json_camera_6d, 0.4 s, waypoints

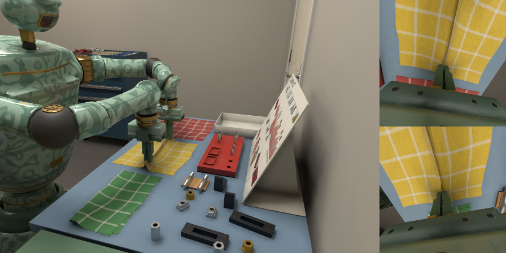R -135 102 851, -2 94 35, 96 11 -25, 2. L -81 38 1020, -1 94 35, -96 -11 26, 2. Base. Camera 430, 2 -93 -36
{"right": {"position": [-0.135, 0.102, 0.851], "rotation": [0.275, -0.335, 0.901, 0.961, 0.114, -0.251], "gripper": 0.002}, "left": {"position": [-0.081, 0.038, 1.020], "rotation": [-0.287, 0.330, -0.899, -0.958, -0.112, 0.264], "gripper": 0.002}, "base": [0.000, 0.000, 0.000]}

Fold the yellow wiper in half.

{"right": {"position": [-0.130, 0.072, 0.840], "rotation": [0.275, -0.334, 0.902, 0.961, 0.122, -0.248], "gripper": 0.000}, "left": {"position": [-0.078, 0.008, 1.009], "rotation": [-0.285, 0.329, -0.900, -0.958, -0.119, 0.260], "gripper": 0.001}, "base": [0.000, 0.000, 0.000]}
